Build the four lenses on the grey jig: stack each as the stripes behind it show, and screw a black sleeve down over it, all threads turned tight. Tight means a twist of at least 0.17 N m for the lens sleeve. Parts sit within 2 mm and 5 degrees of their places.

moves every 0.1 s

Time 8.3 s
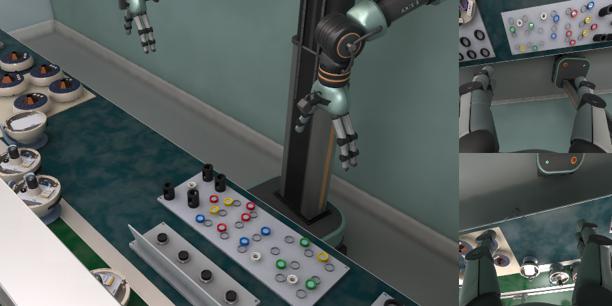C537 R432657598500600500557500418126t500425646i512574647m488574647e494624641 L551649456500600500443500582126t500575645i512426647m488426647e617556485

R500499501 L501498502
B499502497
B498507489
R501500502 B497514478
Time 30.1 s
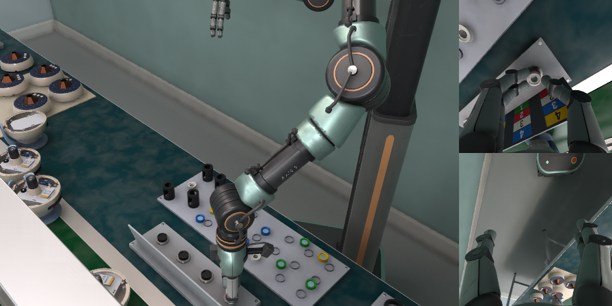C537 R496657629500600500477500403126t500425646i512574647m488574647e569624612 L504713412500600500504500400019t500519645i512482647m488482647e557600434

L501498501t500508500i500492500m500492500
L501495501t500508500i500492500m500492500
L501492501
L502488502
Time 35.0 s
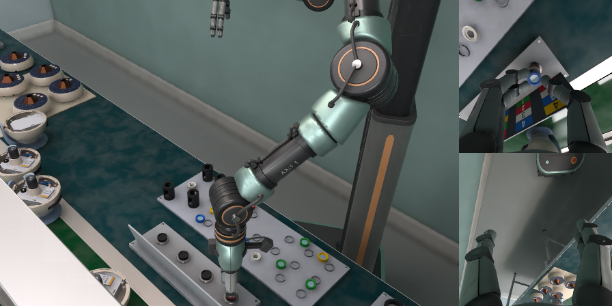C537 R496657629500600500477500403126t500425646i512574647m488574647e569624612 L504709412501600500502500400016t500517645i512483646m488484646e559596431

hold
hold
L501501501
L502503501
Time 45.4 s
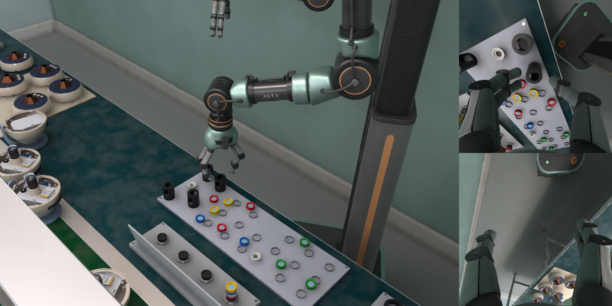C537 R496657629500600500477500403126t500425646i512574647m488574647e569624612 L497708503500600500594500533044t500531645i512470646m488470647e571624486

L501500499
hold
hold
hold
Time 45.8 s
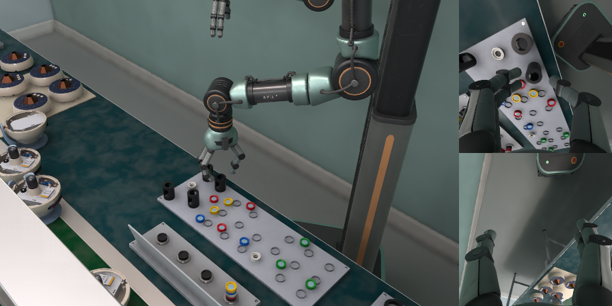C537 R496657629500600500477500403126t500425646i512574647m488574647e569624612 L497708503500600500595500533044t500531645i512470646m488470647e570624486

hold
L501499499
L501499498
hold
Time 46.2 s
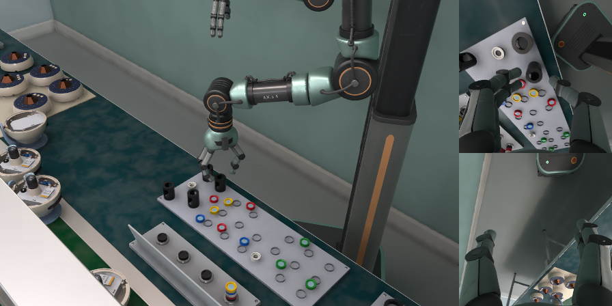C537 R496657629500600500477500403126t500425646i512574647m488574647e569624612 L497708502500600500595500533044t500531645i512470646m488470647e570624485

hold
hold
L501505500t500493500i500507500m500507500
L501510499t500488500i500511500m500512500
L501510499i500511500m500512500
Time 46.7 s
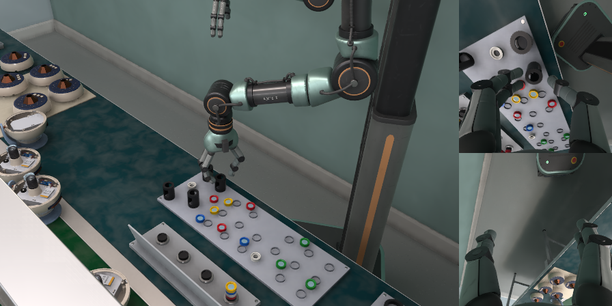C537 R496657629500600500477500403126t500425646i512574647m488574647e569624612 L497710502500600500595500533034t500526645i512474646m488475647e570624486

L500506499t500498500i500501500m500502500
L500502500t500495498i500504499m500504499
Lt500490497i500508498m500507498
Lt500487496i500511497m500510497
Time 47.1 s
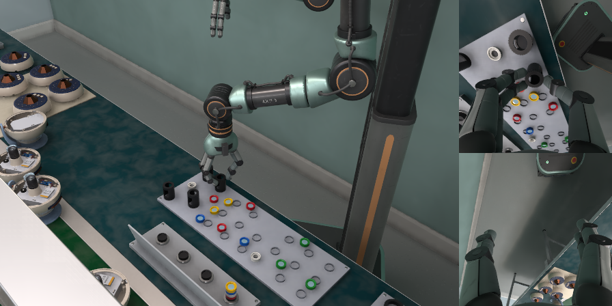C537 R496657629500600500477500403126t500425646i512574647m488574647e569624612 L497712502500600500595500533023t500520645i512479646m488481646e569624486

hold
Lt500491497m500506498
Lt500493498i500509498m500504499
L501496498500498500500
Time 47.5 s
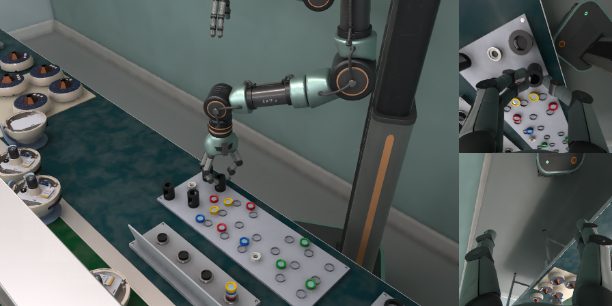C537 R496657629500600500477500403126t500425646i512574647m488574647e569624612 L497712502500600500595500533021t500519645i512479646m488483646e569624486

L501492494500495500500i500508498
L502485481500484500500
L504479467500472500500
L505474452500461500500
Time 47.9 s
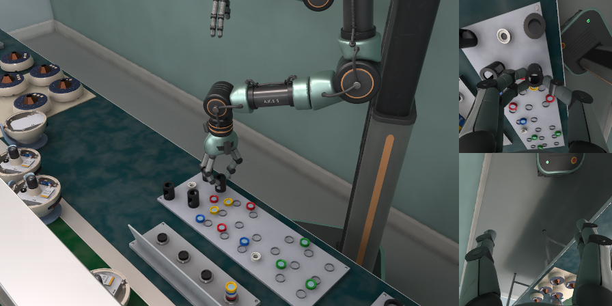C537 R495657629500600500477500403126t500425646i512574647m488574647e569624612 L497706495500600500585500552021t500519645i512479646m488482646e571623478

L505472443500453500500t500492497i500509498
L504475440500449500500t500490496i500510497m500506498
L504480438500447500500t500489496i500511497
L504488438500446500500t500489496m500507498
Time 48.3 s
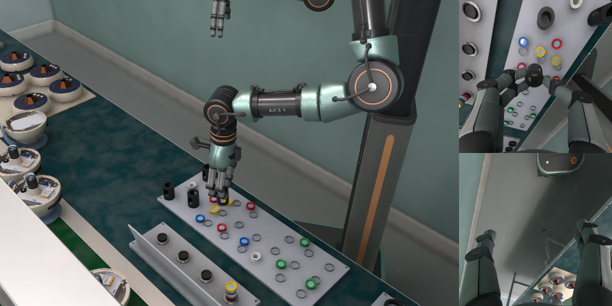C537 R496657629500600500477500403126t500425646i512574647m488574647e569624612 L499696471500600500532500595021t500519645i512479647m488483646e571611449

L505494437500446500500
L505497437500446500500
L505498437499445500500
L505499437499445500500
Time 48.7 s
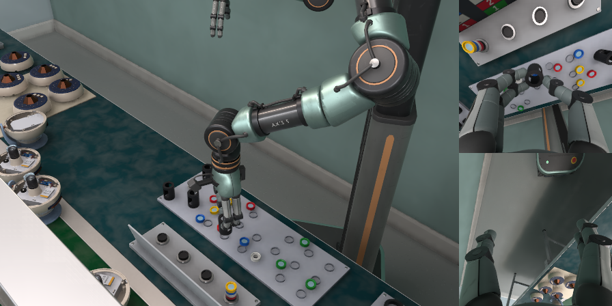C537 R495657629500600500477500403126t500425646i512574647m488574647e569624612 L501695444500600500456500590021t500519645i512479647m488483646e566593429

L505500439500447500500
L505503441500449500500
L505507445499452500500
L504508457499462500500
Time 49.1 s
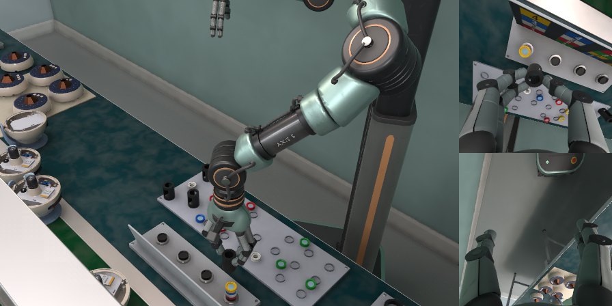C537 R495657629500600500477500403126t500425646i512574647m488574647e569624612 L503697419500600500407500537021t500519645i512479647m488483646e561584423

L503505474499476501500
L502502488499489501500t500491497i500510497m500504499
L502500496500496500500t500493498i500509497m500503499
hold
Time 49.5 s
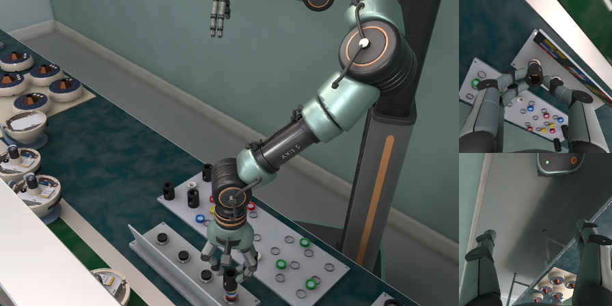C537 R496657629500600500477500403126t500425646i512574647m488574647e569624612 L503699412500600500401500515021t500519645i512479647m488483646e560585423

hold
hold
hold
hold
L501498502
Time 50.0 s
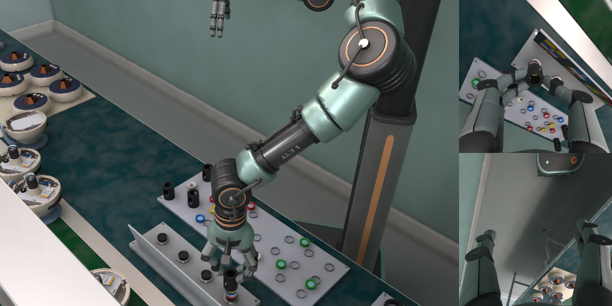C537 R495657629500600500477500403126t500425646i512574647m488574647e569624612 L503699412500600500401500515021t500520645i512479646m488483646e560585423

hold
hold
hold
L501500501
L502501502
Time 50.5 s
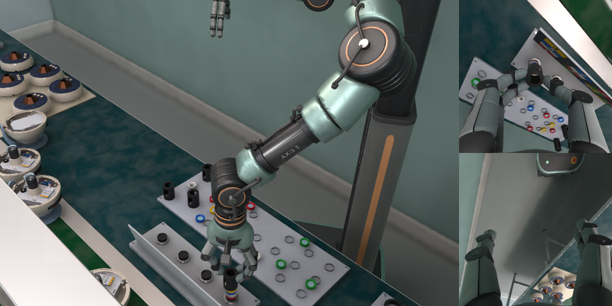C537 R495657629500600500477500403126t500425646i512574647m488574647e569624612 L503699412500600500401500515021t500520645i512479646m488483646e560585423

L502502503
L502503502
L501504502
L501504501
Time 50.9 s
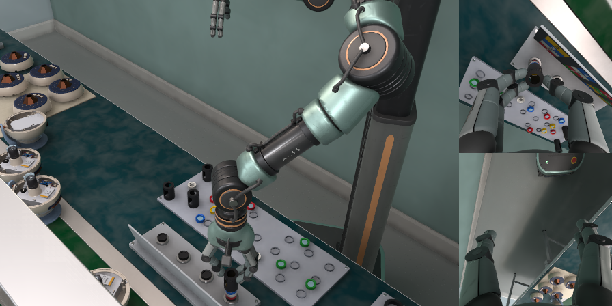C537 R496657629500600500477500403126t500425646i512574647m488574647e569624612 L504701413500600500401500515021t500520645i512479646m488483646e560587425

L501504501
L501504501
L502504501
L502504501
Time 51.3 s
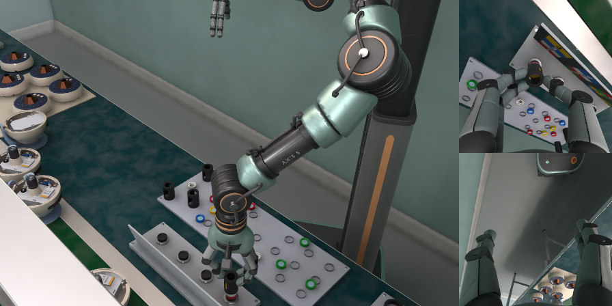C537 R495657629500600500477500403126t500425646i512574647m488574647e569624612 L504703413500600500401500515021t500520645i512479646m488483646e561590426

L501504501
L501504501
L501504501
L501504500
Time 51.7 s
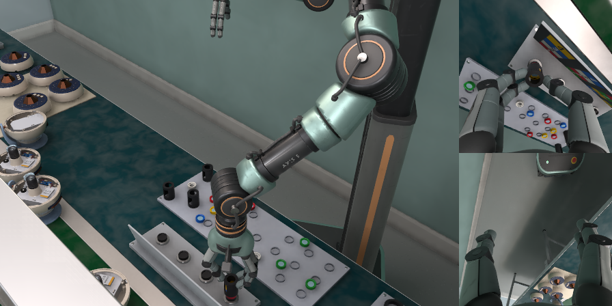C537 R495657629500600500477500403126t500425646i512574647m488574647e569624612 L504705413500600500401500515021t500520645i512479646m488483646e560592428

L501504501
L501505501
L501505501
L501504501
